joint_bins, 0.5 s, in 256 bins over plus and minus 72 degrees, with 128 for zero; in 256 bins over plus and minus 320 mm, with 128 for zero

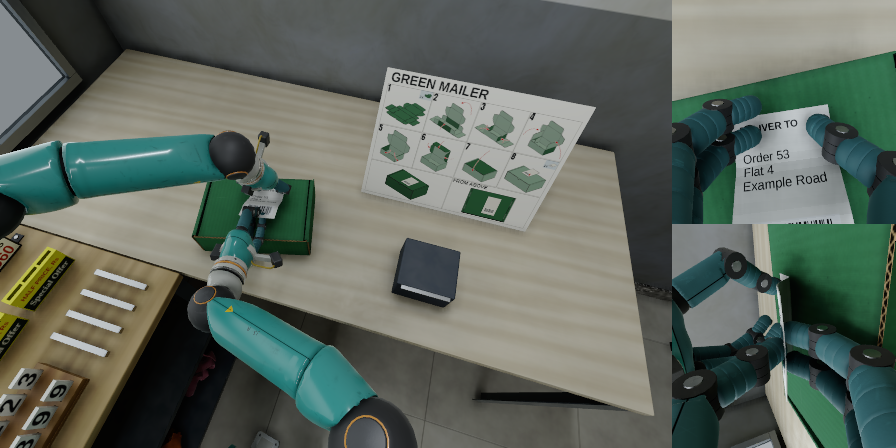R joints 97 -2 -91 66 10 -62 -80, 568 264 119, 86 36 -37, -35 -14 -93, 0, tips 0 -7 144, 12 6 146, -12 6 146. L joints 97 58 -92 77 -103 63 -33, 651 294 103, 37 16 -92, 20 -98 -9, 30, tips 0 24 145, 12 -23 147, -12 -23 147. Torso joints 463. Base. Camera 354 -39 706, 42 22 -88, 48 -88 1

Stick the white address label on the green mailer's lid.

128 128 128 128 128 128 128 0 128 126 129 128 129 128 128 130 128 127 127 128 127 128 127 128 61 128 128 128 128 128 128 128 128 128 128 128 128 128
